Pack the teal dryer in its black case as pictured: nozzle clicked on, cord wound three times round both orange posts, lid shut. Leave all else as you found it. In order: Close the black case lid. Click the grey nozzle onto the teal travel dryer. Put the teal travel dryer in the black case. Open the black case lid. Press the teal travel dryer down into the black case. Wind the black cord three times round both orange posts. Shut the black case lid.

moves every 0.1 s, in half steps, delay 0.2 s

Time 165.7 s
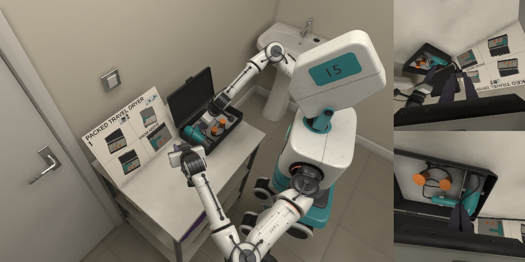C552 R511758463470592524437500422003e584661487 L484720407477562575404500470023e532699292

R509552505496496493500 L518494539499508499500
R507542501490494488500 L520496538499508499500
R508532500485496481500 L518496536500508500500
R510522504482498475500 L520494540500510500500
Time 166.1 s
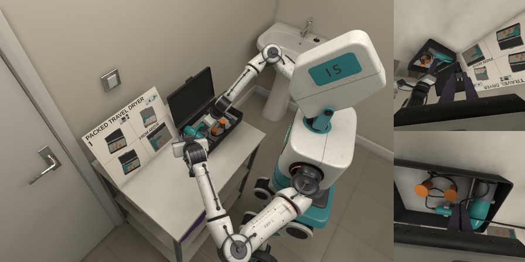C552 R514770464476595519438500422003e582670492 L489719417482563576403500477023e527698299

R514514508485500472500 L521492545500510500500e477492533
R523508522493502472500 L524494547500510500500e477490536
R531504532505502474500e496510496 L526494549499510501500e479492540
R537500540515502478500e494502489 L524494547499510501500e479494543
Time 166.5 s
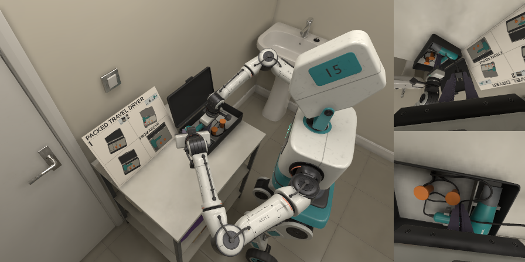C552 R518773467496599509438505422003e581677494 L494717427488563577401500485023e522697306

R538498544519502482500e497492489 L523494546499510499500e481494540
R540498551518500487500 L521494539499508499500
R535498547511500491500e512498517 L517496532500506500500
R525498535507500496500e514508524 L512498525500506500500
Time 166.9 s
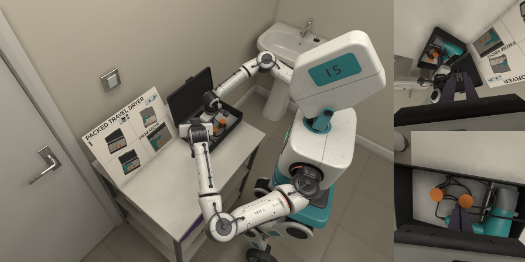C552 R526773476509598520439522423003e581676493 L499716436494564577400500492023e518696315

R516498521504500496500e510510518 L509498520
R509500511 L505498510500502500500
hold
L501498499
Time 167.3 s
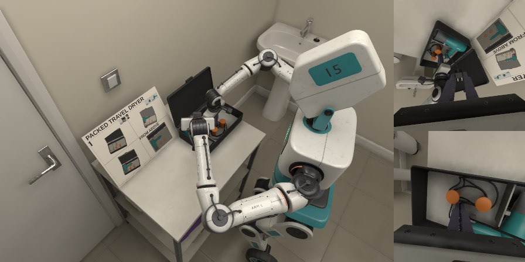C552 R530773481512597523440526424003e583678497 L501716441496564577400500495023e517696318

hold
L500500500
R500498500 L500500503500502500500
R504494504499500501500 L509498517500504500500
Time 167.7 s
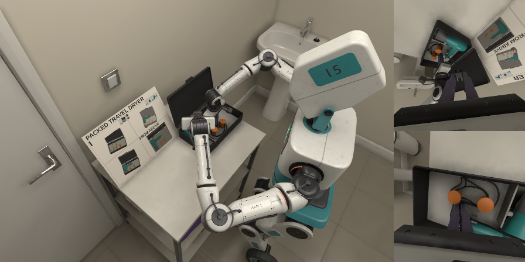C552 R530773481512596523440526424003e583678497 L501716440496564577400500495023e517696318

R509490511497500503500 L517496532499506499500
R516488524495500506500 L520494540497508500500
R522490532493498510500 L521494542499510501500
R528494534493496516500 L524492547499510501500
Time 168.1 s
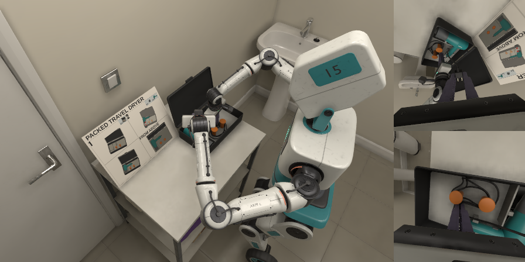C552 R531771483511597522440524424003e587676501 L504715445499565576400500499023e515695324

R535498536494494519500 L527492553500510500500
R541502533492492517500 L530492561500512500500
R543504527492490517500e585516561 L532492565500514500500e498486567
R547504517492492514500 L533490567499514501500
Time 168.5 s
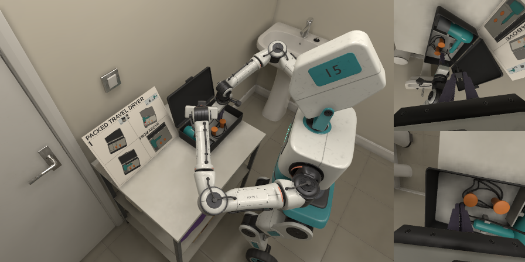C552 R539770491496599516441511420003e602674514 L510714458506565575400500508023e513694336

R548506507493496510500 L533490564499514501500
R545506499495500506500 L532492560499514501500
R542508496494500503500e546520521 L526492554500512500500
R534508496e536520517 L523492549500510500500
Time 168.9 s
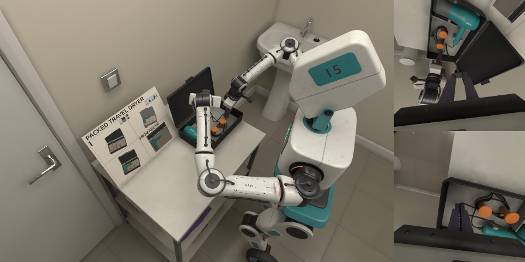C552 R548771493487598511444502417003e618677522 L516712470513567573402500518023e513691352

R523506499e519516509 L520494538500508500500
R511502500e503510503 L512498519
hold
L500500500
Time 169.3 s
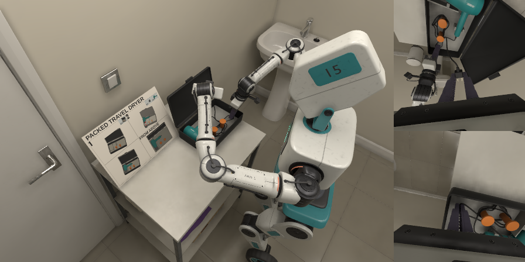C552 R553772492485598509444499417003e623681525 L521711480519567572403500525023e515690361

hold
L500500503
L505500510
L509502522500504500500
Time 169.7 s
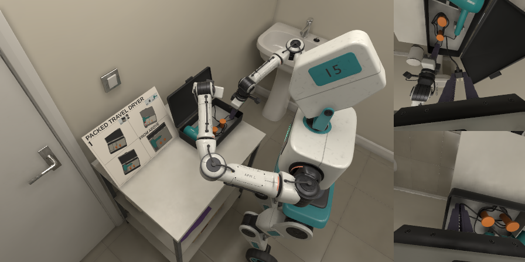C552 R553772492485598509444499417003e623681525 L521711480518567572403500525023e515690361

L515504539499506501500
L523506552499506501500
L525506559500506500500
R501502501500500500517 L525508561500508500500
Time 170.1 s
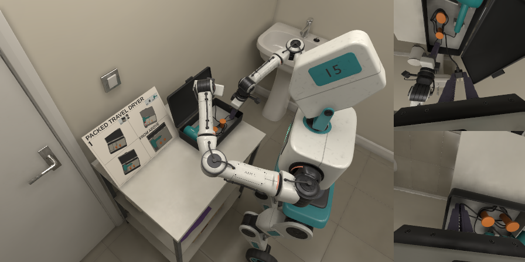C552 R553772492485598509444499417003e623681525 L524712488521567571404500529023e518690369

L525510561500508500500e532496563
R503500500 L525512559501506501500e532498557
R504492498501500499500 L520518546501506501500e527506544
R504480498503498503500 L517530532e517510532
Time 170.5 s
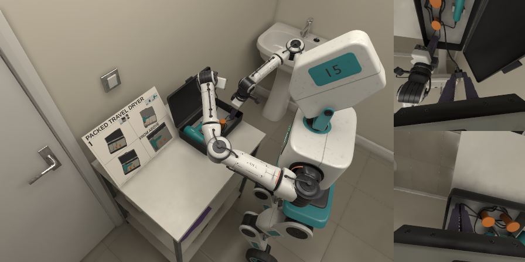C552 R554773493485598509443499418016e624682525 L530714501526567569406500534023e524690383

R506464497504498504500 L510546518
R508446497506496505500 L507554507500500500500
R515432495506496508500 L506558503499500501500
R523426499507496510500 L506558503
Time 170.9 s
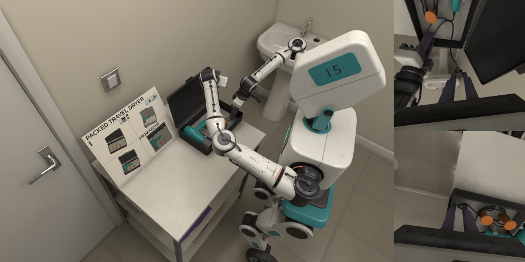C552 R555765492482598512445500417021e627679525 L532723506527568569407500536023e526694387

R533424506506492508500e558484502 L510556501497500500500
R541426514504490507500e575488502 L511554500
R550424520504490507500e589506504 L514554497
R556424522504490507500 L515552495499498501500
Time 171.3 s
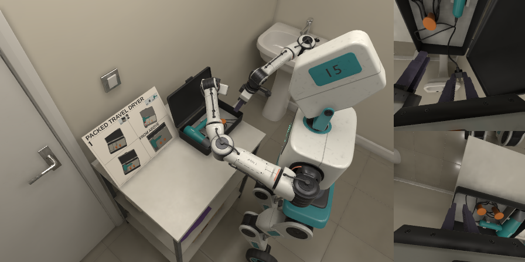C552 R561750493475596515449500414020e641676526 L534734506526569568407500536023e526701387

R552426524506492505500 L517552494499496501500
R540428524506494505500 L518550492e494520489
R518430519504496504500 L517550491499498499500e495516490
R496432516503500503500 L517550491497498500500
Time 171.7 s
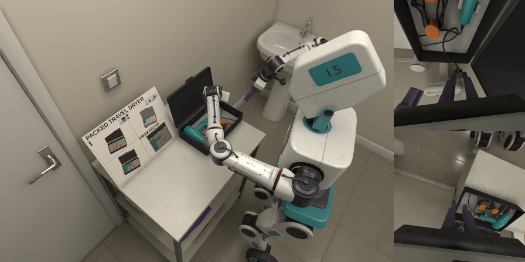C552 R572734497468593517455500411020e658681526 L538745505525569568406500534023e525706384

R478432512501504501500 L515546487
R468436511501506501500 L516542482496500502500
R465442508501508501500 L516538477496500502500
R463450504502508504500e470456488 L516534474493500502500
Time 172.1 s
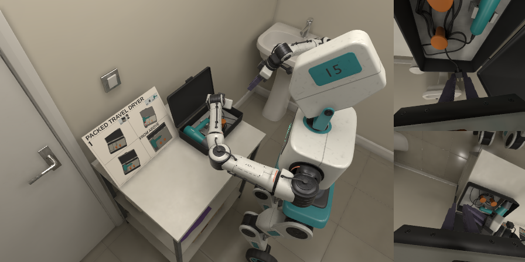C552 R570719501465592518454501411020e655675525 L541756502524570567406500533023e524710382

R459462497502506504500 L513534477493500502500
R456472492503506503500 L509534481494500503500
R453480489503508503500 L505532486496500502500
R453482486502508504500 L501532490496500502500
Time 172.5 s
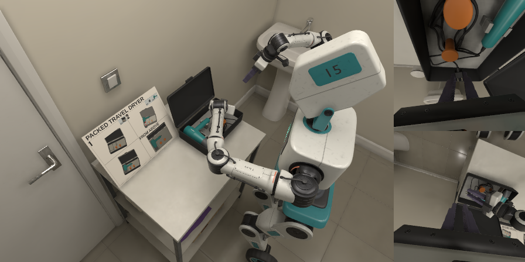C552 R561708501465591522449501414020e647666522 L545764497522574564406500533023e523712379

R456484486500506503500 L501532493496500502500
R461486489500504503500 L500528494496500502500e502498504
R470490491501504501500 L500520494496500502500e502498504
R480492495 L500512497e501502501
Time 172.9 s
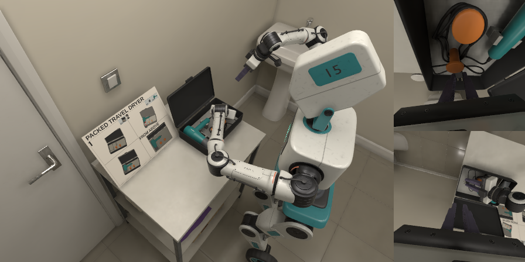C552 R552705498465591524445501417020e638660519 L545770496522576562406500533023e524713379

L500508497497500500500
R497500500500500503500
R500500500
hold
